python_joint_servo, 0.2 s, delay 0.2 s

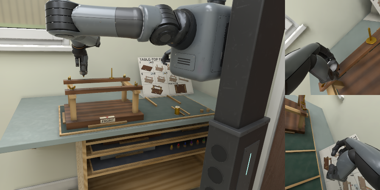R joints 15 82 -17 128 76 -56 12, 521 -261 240, -1 0 -100, 83 56 0, 14, tips 17 26 108, 26 68 109, 6 44 75, -13 40 66. L joints 47 85 -55 114 71 -46 26, 603 286 226, 1 1 -100, -93 38 -1, 33, tips 17 -22 123, 26 -72 124, 6 -73 124, -14 -43 56. Torso joints 710. Base. Camera -419 670 432, 76 -58 -29, -60 -80 4
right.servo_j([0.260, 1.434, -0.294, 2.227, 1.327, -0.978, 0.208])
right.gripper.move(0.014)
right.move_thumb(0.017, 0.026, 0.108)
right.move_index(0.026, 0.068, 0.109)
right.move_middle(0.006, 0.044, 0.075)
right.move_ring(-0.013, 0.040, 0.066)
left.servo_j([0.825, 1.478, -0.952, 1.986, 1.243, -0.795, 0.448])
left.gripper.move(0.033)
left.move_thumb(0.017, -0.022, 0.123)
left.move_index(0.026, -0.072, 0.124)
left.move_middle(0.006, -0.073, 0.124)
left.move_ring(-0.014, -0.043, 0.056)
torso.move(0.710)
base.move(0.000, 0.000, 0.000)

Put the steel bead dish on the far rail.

right.move_thumb(0.017, 0.025, 0.108)
right.move_ring(-0.013, 0.041, 0.066)
left.servo_j([0.823, 1.460, -0.960, 1.972, 1.253, -0.802, 0.431])
left.gripper.move(0.018)
left.move_thumb(0.018, -0.036, 0.120)
left.move_index(0.026, -0.066, 0.123)
left.move_middle(0.006, -0.066, 0.122)
